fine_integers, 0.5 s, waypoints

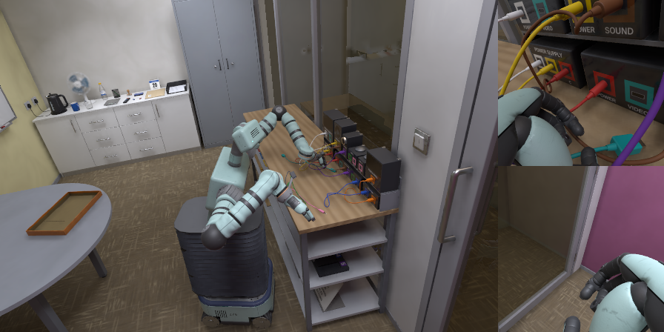R 472 -403 242, 46 24 -85, 47 -88 0, 13, tips 14 21 90, 14 57 91, 5 37 62. L 593 305 35, 52 -8 -85, -15 -99 0, 8, tips 15 -25 91, 15 -54 92, 5 -36 62. Base. Camera 451 -1340 1013, -17 86 -49, 98 11 -13
47216,-40327,24169,-28172,-7109,-7937,1309,1434,2133,9015,1420,5736,9141,537,3669,6235,59257,30492,3532,29761,-2178,8412,805,1457,-2459,9052,1474,-5413,9210,533,-3635,6186,0,0,0

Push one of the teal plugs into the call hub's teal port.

47196,-40321,24186,-28170,-7108,-7937,1295,1399,2151,9023,1405,5780,9122,537,3682,6179,60365,30247,3374,30302,-2445,6405,822,1454,-2471,9034,1469,-5430,9211,530,-3639,6201,-5,-1,2
